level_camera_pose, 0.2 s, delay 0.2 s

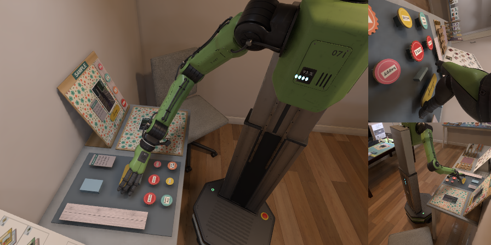R -197 736 453, -63 77 6, -3 6 -100, 96, tips 13 -1 124, 27 143 97, 4 136 116, -15 134 108. Base. Camera 761, 3 69 72, 100 -4 0
R451684363437577506497506400096t500500500i500500500m500500500r500500500 B500500500

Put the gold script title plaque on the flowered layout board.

R451684362437577507497506400096t499501500i500501499
